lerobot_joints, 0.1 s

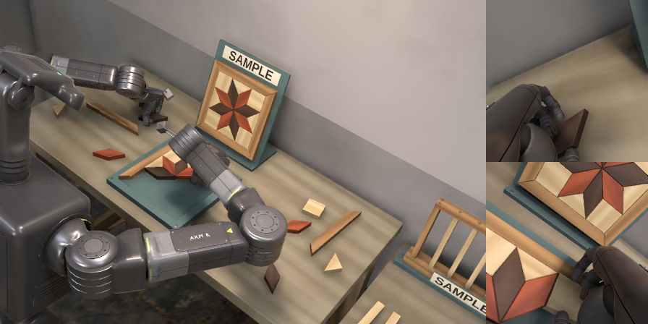R joints 99 36 -87 112 -126 82 -101, 538 -87 24, -1 5 -100, 100 -1 -1, 27, tips 16 19 107, 16 76 108, 6 45 64, -10 43 57, -22 42 52. L joints 102 40 -93 94 54 -78 82, 628 201 6, 1 -3 -100, -93 -38 0, 24, tips 16 -20 107, 16 -74 108, 6 -44 74, -10 -40 66, -22 -39 60. Torso joints 166. Base. Camera -311 -770 1074, 62 41 -67, 63 -77 10
{"right_j1.pos": 98.9, "right_j2.pos": 36.1, "right_j3.pos": -86.8, "right_j4.pos": 112.4, "right_j5.pos": -126.1, "right_j6.pos": 81.8, "right_j7.pos": -100.7, "right_grip.pos": 28, "right_thumb_x.pos": 16.3, "right_thumb_y.pos": 18.8, "right_thumb_z.pos": 106.8, "right_index_x.pos": 16.2, "right_index_y.pos": 75.9, "right_index_z.pos": 107.5, "right_middle_x.pos": 6.2, "right_middle_y.pos": 44.9, "right_middle_z.pos": 63.7, "right_ring_x.pos": -9.9, "right_ring_y.pos": 42.8, "right_ring_z.pos": 56.9, "right_little_x.pos": -22.1, "right_little_y.pos": 42.0, "right_little_z.pos": 51.5, "left_j1.pos": 101.7, "left_j2.pos": 39.5, "left_j3.pos": -93.4, "left_j4.pos": 94.2, "left_j5.pos": 54.2, "left_j6.pos": -78.1, "left_j7.pos": 82.2, "left_grip.pos": 25, "left_thumb_x.pos": 16.4, "left_thumb_y.pos": -19.6, "left_thumb_z.pos": 106.9, "left_index_x.pos": 16.3, "left_index_y.pos": -74.5, "left_index_z.pos": 107.6, "left_middle_x.pos": 6.4, "left_middle_y.pos": -43.6, "left_middle_z.pos": 74.0, "left_ring_x.pos": -10.0, "left_ring_y.pos": -39.9, "left_ring_z.pos": 65.5, "left_little_x.pos": -21.7, "left_little_y.pos": -38.8, "left_little_z.pos": 59.8, "t1.pos": 165.9, "forward.pos": 0.0, "left.pos": 0.0, "turn_left.pos": 0.0}

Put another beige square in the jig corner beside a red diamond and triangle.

{"right_j1.pos": 98.9, "right_j2.pos": 36.1, "right_j3.pos": -86.8, "right_j4.pos": 112.4, "right_j5.pos": -126.1, "right_j6.pos": 81.7, "right_j7.pos": -100.6, "right_grip.pos": 12, "right_thumb_x.pos": 16.3, "right_thumb_y.pos": 21.8, "right_thumb_z.pos": 105.8, "right_index_x.pos": 16.1, "right_index_y.pos": 72.9, "right_index_z.pos": 106.5, "right_middle_x.pos": 6.2, "right_middle_y.pos": 44.9, "right_middle_z.pos": 62.7, "right_ring_x.pos": -9.9, "right_ring_y.pos": 42.8, "right_ring_z.pos": 55.9, "right_little_x.pos": -21.8, "right_little_y.pos": 42.1, "right_little_z.pos": 51.4, "left_j1.pos": 101.7, "left_j2.pos": 39.5, "left_j3.pos": -93.4, "left_j4.pos": 94.1, "left_j5.pos": 54.2, "left_j6.pos": -78.1, "left_j7.pos": 82.2, "left_grip.pos": 19, "left_thumb_x.pos": 17.4, "left_thumb_y.pos": -25.6, "left_thumb_z.pos": 105.9, "left_index_x.pos": 17.3, "left_index_y.pos": -67.5, "left_index_z.pos": 107.6, "left_middle_x.pos": 6.4, "left_middle_y.pos": -43.5, "left_middle_z.pos": 73.5, "left_ring_x.pos": -10.0, "left_ring_y.pos": -39.7, "left_ring_z.pos": 65.3, "left_little_x.pos": -21.5, "left_little_y.pos": -39.2, "left_little_z.pos": 59.6, "t1.pos": 165.9, "forward.pos": -0.1, "left.pos": 0.0, "turn_left.pos": 0.0}
